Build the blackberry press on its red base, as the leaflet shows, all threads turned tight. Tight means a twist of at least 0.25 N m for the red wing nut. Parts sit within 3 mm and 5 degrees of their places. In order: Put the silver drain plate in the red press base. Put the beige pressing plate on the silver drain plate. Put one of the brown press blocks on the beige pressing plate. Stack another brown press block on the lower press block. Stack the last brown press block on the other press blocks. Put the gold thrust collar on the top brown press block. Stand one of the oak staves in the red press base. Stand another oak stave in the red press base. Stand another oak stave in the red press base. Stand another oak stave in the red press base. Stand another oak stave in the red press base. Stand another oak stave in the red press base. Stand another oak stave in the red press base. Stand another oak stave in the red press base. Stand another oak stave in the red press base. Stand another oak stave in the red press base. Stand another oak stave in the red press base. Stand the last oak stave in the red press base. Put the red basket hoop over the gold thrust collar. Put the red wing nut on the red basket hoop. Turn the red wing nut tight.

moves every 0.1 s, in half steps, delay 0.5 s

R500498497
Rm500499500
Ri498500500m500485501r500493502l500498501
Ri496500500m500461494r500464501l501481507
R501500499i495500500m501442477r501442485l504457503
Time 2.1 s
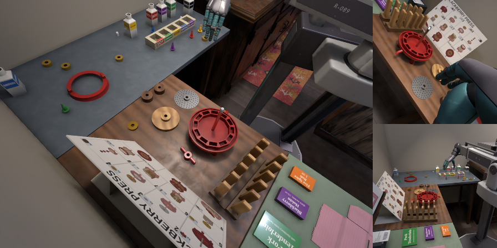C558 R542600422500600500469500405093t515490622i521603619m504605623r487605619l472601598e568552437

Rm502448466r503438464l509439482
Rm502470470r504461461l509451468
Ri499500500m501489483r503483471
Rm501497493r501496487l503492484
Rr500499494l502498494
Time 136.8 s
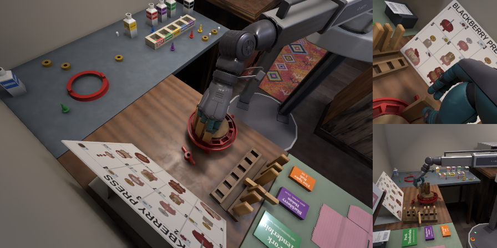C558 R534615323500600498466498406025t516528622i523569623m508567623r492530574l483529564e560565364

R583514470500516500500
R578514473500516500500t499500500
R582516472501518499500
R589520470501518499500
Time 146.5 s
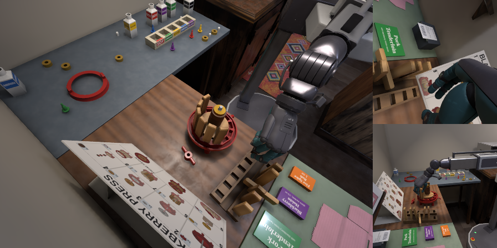C558 R563611299470595506485501401028t515526622i523569623m506569623r492531578l482532570e592561345

R551546443510524525500
R544554448511524523500
R540562453511524523500
R533570463512524522500
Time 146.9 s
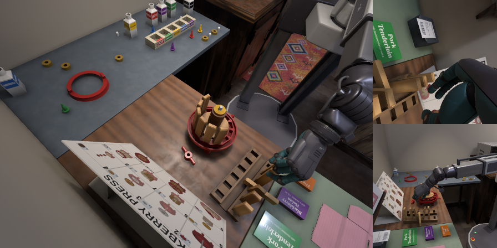C558 R573615290458589514471501404028t515526622i523569623m506569623r492531578l482532570e612567331

R524572470514522521500
R513564482511516515500
R505552491508510510500
R500528500503506505500
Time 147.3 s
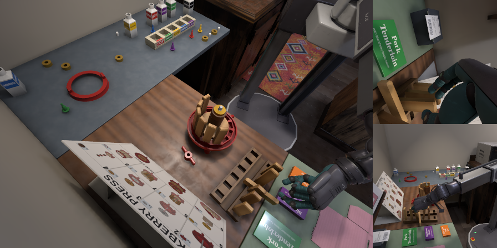C558 R584624278446579529453501412028t515526622i523569623m506569623r492531578l482532570e630579311

R500508500
hold
R497500500
R497500500
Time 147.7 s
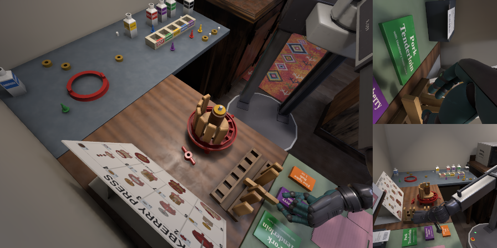C558 R589640272441566546439500421028t515526622i523569623m506569623r492531578l482532570e640597296

hold
hold
R497500500
hold
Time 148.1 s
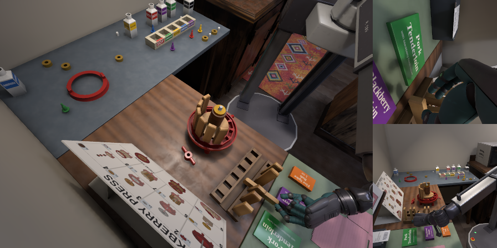C558 R590642271440565547438499422028t515526622i523569623m506569623r492531578l482532570e641601294

hold
R499500501
hold
R496508502t500504500i500498500m500497500
R492520506t500505500i500496500m500495500
R489528509503500500500t500505500
R489528509t500504500i500496500m500495500
R492518506t500504500i500496500m500495500
R496508502t500504500i500496500m500495500
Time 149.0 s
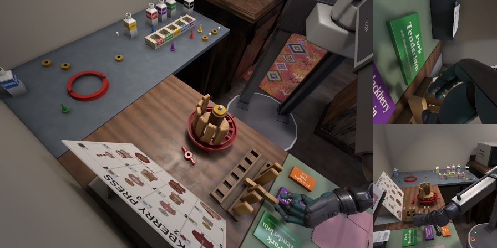C558 R589642272440565547438499422028t515526622i523569623m506569623r492531578l482532570e641601294

Rt500504500i500496499m500495500
Rt500504500i500496499m500495500
Rt500499500m501500500
Rt500504498i500502500m500497498
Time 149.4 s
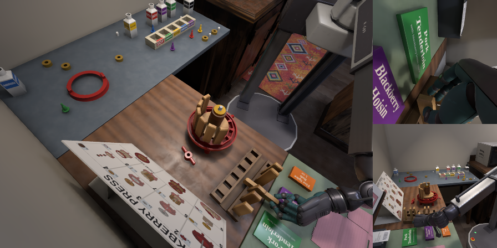C558 R588647273440564548438500422019t515531622i523565623m506564623r492531578l482532570e640606295

Rt501513495i499498500m500493497r500499497l500500498
Rt502522491i499494498m499489495r500499496l501499496
Rt502522490i498490497m499488494r500499496
Rt502520491m499487494r500499496l502499496
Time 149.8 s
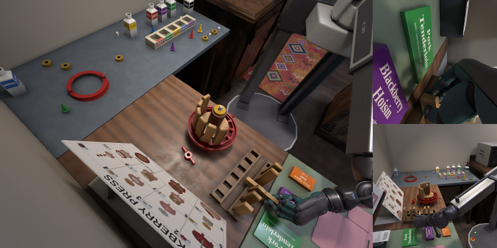C558 R587649274440564548438500422010t515534623i524560622m506559624r492531578l482532570e639607295

Rr500499496l502500496
Rl502499498
hold
Rl501499501
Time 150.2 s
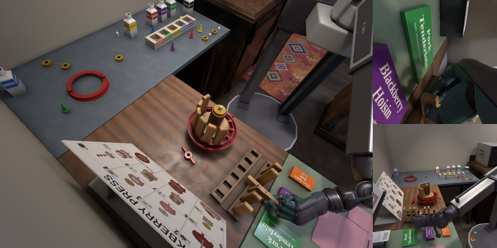C558 R587649274440564548438500422008t516536621i523561622m506559623r492531576l482532568e639607295

hold
hold
hold
hold
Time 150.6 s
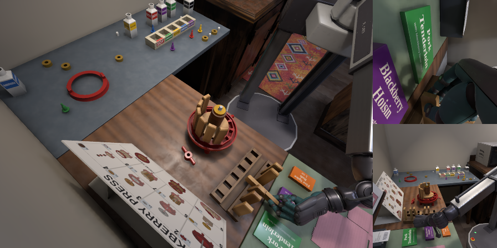C558 R587649274440564548438500422008t516537621i523561622m506558623r492530572l484530563e639607295

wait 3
R497482500
R497464500499500499500
R499456501496500496500
R497454503492500490500
R495452506488502484500
R492448509482504478500
R488448513480504474500
R482450517479502473500
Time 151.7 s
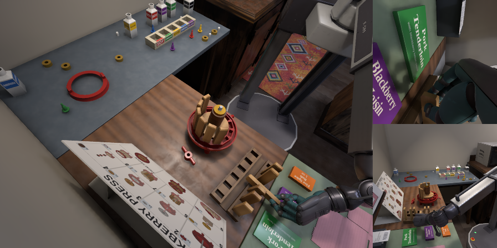C558 R587645274440565548438500422008t516537621i523561622m506558623r492530572l484530563e639603296

R477452517477502474500
R473454516476504473500
R467458519477504471500
R466462523479502473500
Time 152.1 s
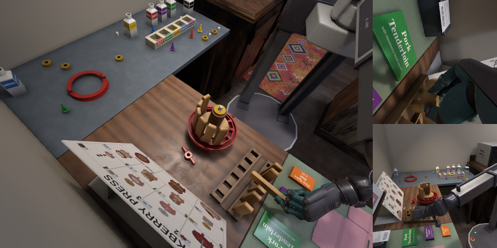C558 R586635275449575542437500423008t516537621i523561622m506558623r492530572l484530563e635590300

R469468531477502474500
R475472542477504474500
R484478548477504474500
R493486550476502473500
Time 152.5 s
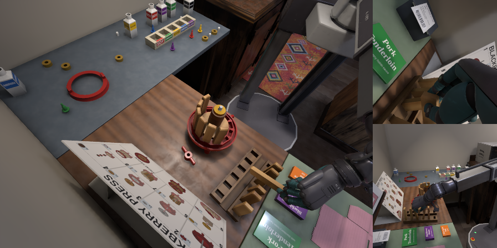C558 R583625278467590528435500424008t516537621i523561622m506558623r492530572l484530563e625575309

R497490554477502474500
R500492557476504476500
R503496556475504474500
R506498556476502473500
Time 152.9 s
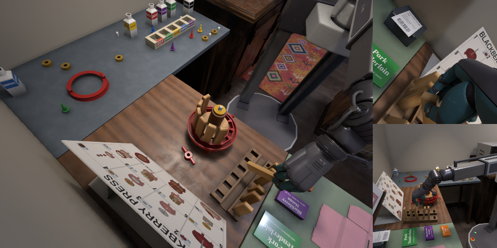C558 R577617284487598513434501425008t516537621i523561622m506558623r492530572l484530563e612566322

R507502555477502474500
R506506554477504474500
R504512552476504473500
R503518548477502474500
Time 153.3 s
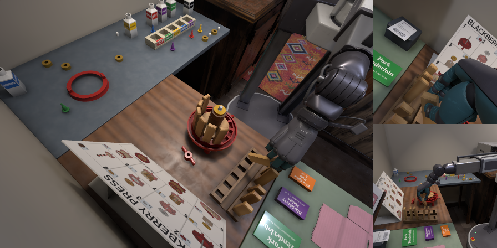C558 R577615295506600494432500426008t516537621i523561622m506558623r492530572l484530563e605564341

R502526540476502476500
R500534530478502477500
R498538517482502481500
R498534509488502486500
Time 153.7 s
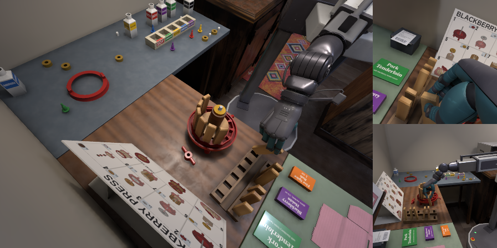C558 R579615307525594476431500428008t516537621i523561622m506558623r492530572l484530563e601568359

R497520503
R499508501499500499500
hold
R500500497
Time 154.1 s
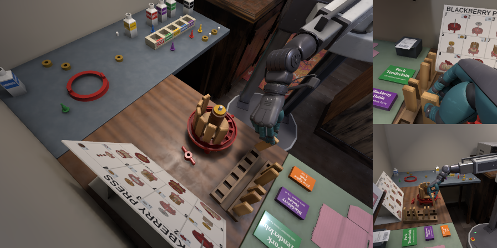C558 R581620315541582459430500429007t516537621i523561622m506558623r492530572l484530563e597577373

hold
hold
hold
R501500496
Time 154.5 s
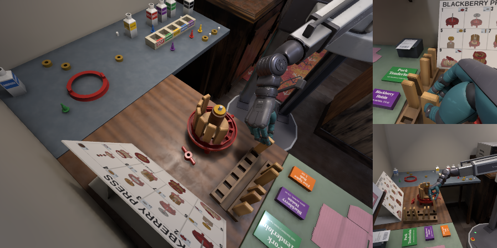C558 R580624317545577454429500430007t516537621i523561622m506558623r492530572l484530563e595583376

hold
hold
hold
R499500501496498502500
R500502503492496506500
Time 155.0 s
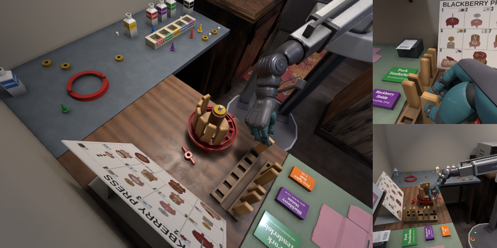C558 R580624317545576454429500430007t516537621i523561622m506558623r492530572l484530563e595583375

R500502503490494508500
R500502503490494508500
R501502501490496508500
R501502501489496506500
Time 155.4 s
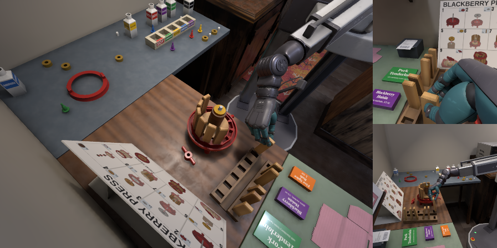C558 R581624316545576454429499429007t516537621i523561622m506558623r492530572l484530563e595583375

hold
hold
hold
R500502500
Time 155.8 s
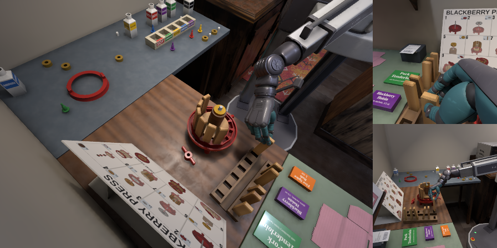C558 R581625317543575450432490427007t516537621i523561622m506558623r492530572l484530563e595586378

R500504500499498501500
R501506499
R500510497
R499512499
R499512499
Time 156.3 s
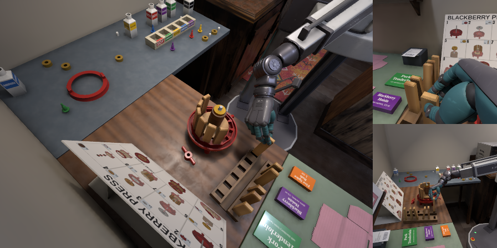C558 R581625317542574448434486427007t516537621i523561622m506558623r492530572l484530563e595588379

R500510500
R501510499501500501500
R500510497
R499512499
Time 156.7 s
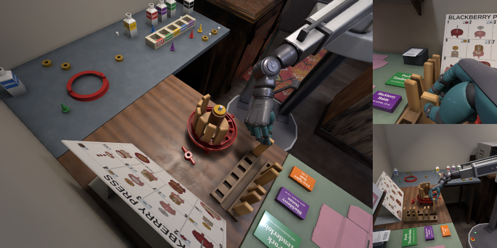C558 R581626317542574447434485426007t516537621i523561622m506558623r492530572l484530563e595589379

R499512499
R499510499
R501508499
hold
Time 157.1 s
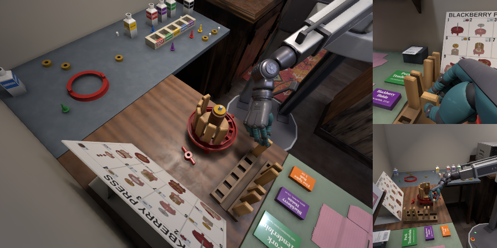C558 R581629317541575448435485426007t516537621i523561622m506558623r492530572l484530563e595591379

R499502499
hold
hold
Rt501510496i499495499m500494497r500500499l499500500
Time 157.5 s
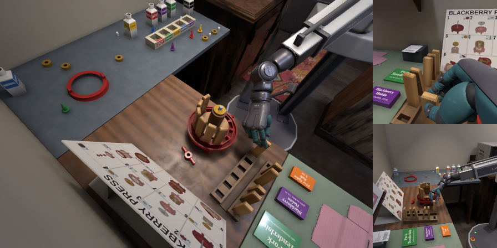C558 R581631317541575448435485426007t516537621i523561622m506558623r492530572l484530563e595593379

R501502499t499500500i500499500m500500499r500500501l500501500
Rt500499500i500501500m500501500r500500501l501500500
R499500499r500500501l501500500
Rt500499500i500501500m500501500r500500499
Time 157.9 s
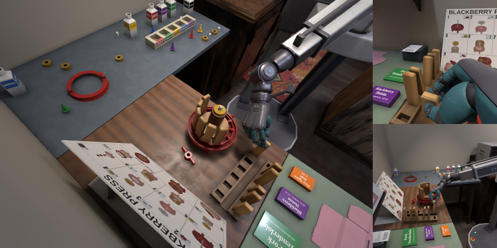C558 R581631317541575448435485426007t516537621i523561622m506558623r492530572l484530563e595593379

R500496497i500501500r500500499
R501478499t500495500i500505500m500505500l500500501
R500460500501500501500t500492500i500509500m500509500r500501502l499500503
R499462501510502507500t499493500i501508500r499501503
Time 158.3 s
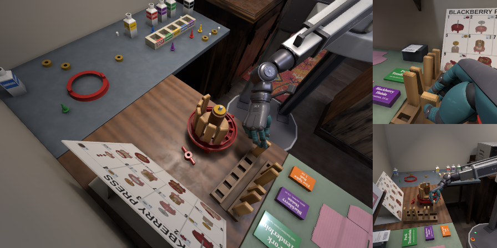C558 R581631317541575448435485426011t516535622i523562622m506560623r492530573l484530563e595593379

R496472502519504512500l499502505
R497476500525506517500i501501500r499501503l499502504
R501478496528508520500i500499500r500501502l499502504
R504478493529508521500i500498500l500501502
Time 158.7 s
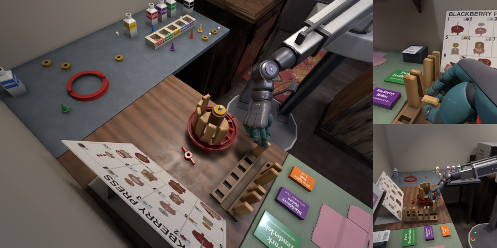C558 R581628317541575448435485426017t516532622i523565622m506563623r492530573l484530563e595592379

R508480488529506521500l500501502
R508488485529504521500
R508500485531504520500
R506510487531506520500
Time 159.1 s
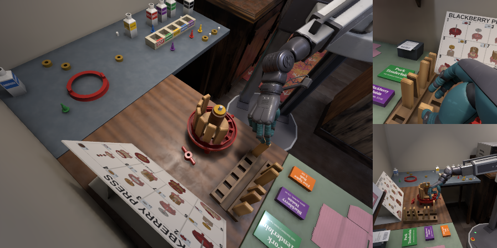C558 R580622318531586459433489426029t515527622i524571622m506569623r491531577l482531568e599581377

R504518490528504520500
R503518494523502516500
R500516497518502510500
hold
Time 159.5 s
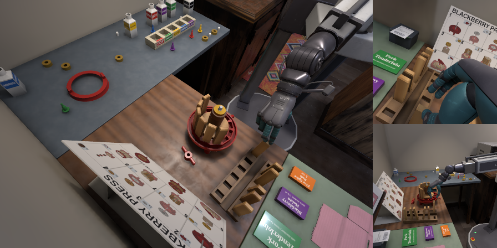C558 R581619317516596478431495428028t515526622i524570622m506569623r491532578l482532570e606571368

R499504499503500503500
hold
hold
R500514500t500501500i500501500m500497499
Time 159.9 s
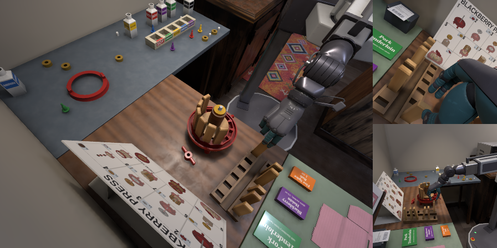C558 R582623316503600497429500430028t515526622i524570622m506570623r491532578l482532570e613570359

R499528499t500504500i500498500m500494499
R499532499m500495500
R499528499t500504500m500496500
R499518499t500504500i500498500m500496500
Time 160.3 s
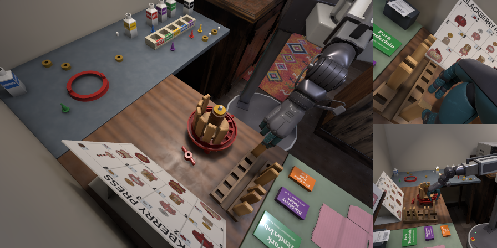C558 R581623316501600500429500430028t515526622i524570622m506570623r491532578l482532570e614571357

Rm500495500
Rt500504500i500498500
Rt500504500i500498500m500496500
Rm500495500
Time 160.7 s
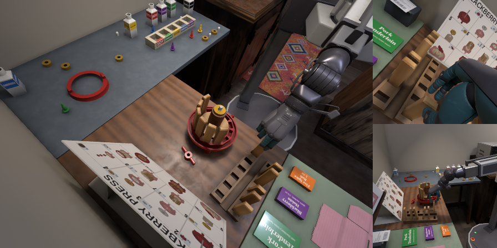C558 R581628316501600500429500430022t515529622i524568623m506565622r491532578l482532570e614575357

Rt500499500i500498500m499500500
Rm500501500
Ri500498500
Ri500498500
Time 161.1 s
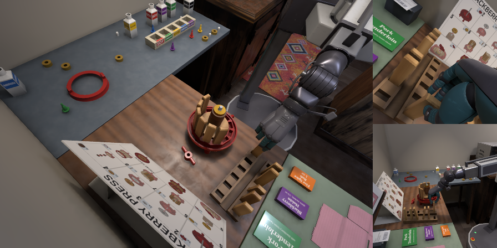C558 R581630316501600500429500430014t515533622i524566623m506560623r491532578l482532570e613576357

Ri500498500
Ri500497500
hold
Ri500497500
Ri500497499
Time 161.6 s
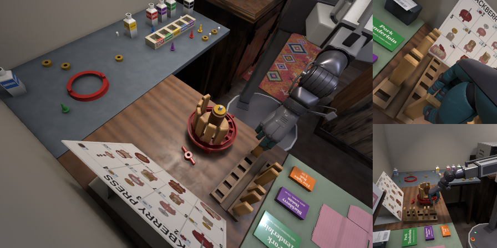C558 R581630316501600500429500430014t515533622i524563623m506560623r491532578l482532570e613576357

Ri500496499
hold
Rt500504499i500504501m500498499
Rt501512496i499501500m499493497r500499497l501500499
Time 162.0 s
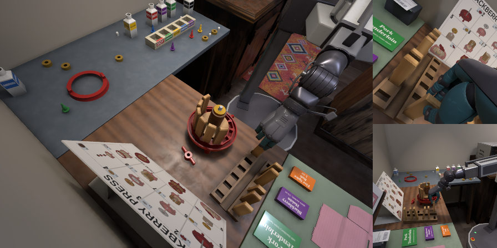C558 R581630316501600500429500430012t515533622i524561622m506560623r491532578l482532570e613576357

Rt502520492i498495498m499490495r500499496l501499496
Rt502521491i498491497m499488494l502499496
Ri499490497r500499496l502499496
Rm500489495r500499496l502500496
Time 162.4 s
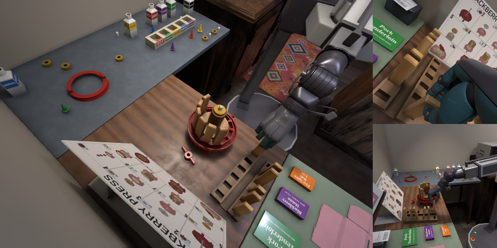C558 R581630316501600500429500430012t515532622i524558622m506560623r491532578l482532570e613576357

Rl502499498
hold
Rl501499501
hold
hold
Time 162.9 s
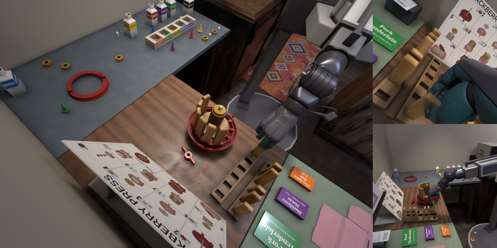C558 R581630316501600500429500430008t516536621i523560622m506558622r491531575l483531566e613576357

hold
hold
hold
hold
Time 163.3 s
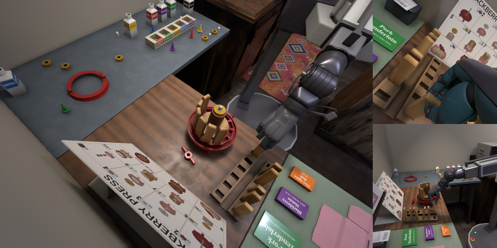C558 R581630316501600500429500430008t516536621i524560622m507558622r492530573l484530563e613576357

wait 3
R500500500
hold
hold
R499478499
R499456499501504501500
R497456500501514501500
R496466502500526500500
R493474502500534500500
R487476502500536500500
R485478502500534500500
R482482502500534500500
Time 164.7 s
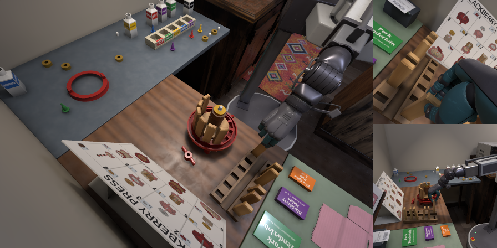C558 R581626316500600500428500431008t516536621i524560622m507558622r492530573l484530563e614573357

R480484504500536500500
R478486504501536501500
R476488506501536501500
R476490506500534500500
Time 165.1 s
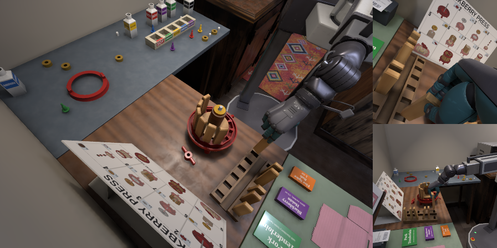C558 R580619317500600500414500449008t516536621i524560622m507558622r492530573l484530563e616567354

R476492506500534500500
R475494504501536501500
R473494506501536501500
R473494506500534500500
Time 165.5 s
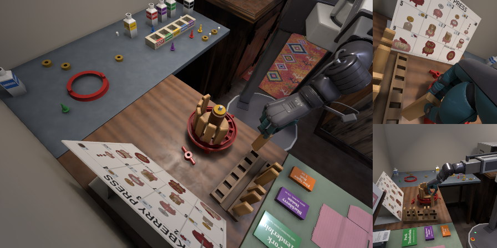C558 R576615318500600500403500474008t516536621i524560622m507558622r492530573l484530563e616564349

R473496506500534500500
R475498504503536500500
R475498504503536500500
R473498506500534500500
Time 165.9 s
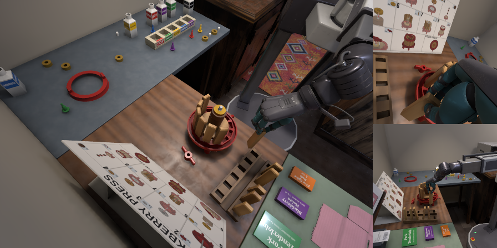C558 R570613319500600499400500501008t516536621i524560622m507558622r492530573l484530563e613563343

R473498506500534500500
R473498506501536501500
R473500506501536501500
R473500506500534500500
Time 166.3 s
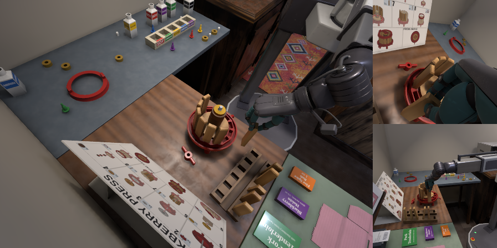C558 R565612321500600499403500525008t516536621i524560622m507558622r492530573l484530563e607562336

R475502504501534499500
R478504504501532499500
R483506504500526500500
R489506503501518501500
